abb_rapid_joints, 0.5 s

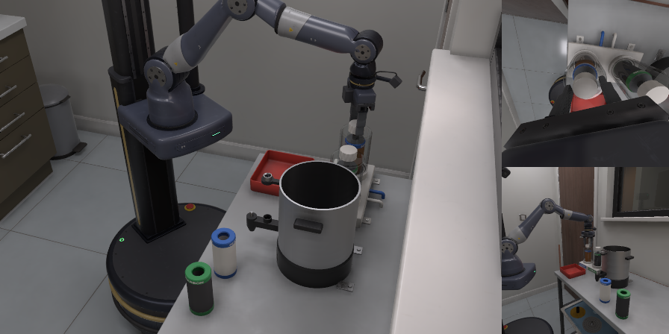R joints -28 52 47 -1 81 150, 588 276 197, 0 -1 -100, 85 -53 1, 52. Torso joints 497. Base. Camera 1400 -700 957, -65 49 -59, 61 79 -1
MoveAbsJ [-27.8,51.7,47.0,-0.7,81.5,149.7], vmax, fine, tool0;
g_MoveTo 52.0;
Set_torso [497.3];
Set_base [0.0,0.0,0.0];

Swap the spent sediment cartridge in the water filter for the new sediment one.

MoveAbsJ [-27.8,51.5,47.3,-0.6,81.1,144.3], vmax, fine, tool0;
g_MoveTo 33.0;
Set_base [0.0,0.1,0.0];
